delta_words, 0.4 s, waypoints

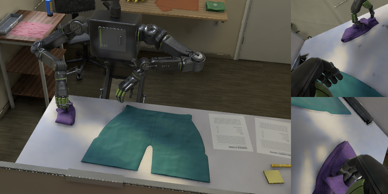R -415 1252 1592, 0 100 3, 20 3 -98, 50, tips 15 14 124, 21 80 125, 4 79 125, -12 80 122, -27 82 109. L -67 1142 1528, 1 100 -1, 91 0 42, 49, tips 15 -15 124, 21 -79 125, 4 -79 125, -12 -79 122, -27 -81 110. Base. Camera 2027, 2 60 80, 100 -4 0

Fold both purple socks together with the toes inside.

R left 4 away 26 close 1t500500500i500501500m500500499r500500500l499501501 L right 0t500501500i500500500m500500500r500500500l500501500 B500500500
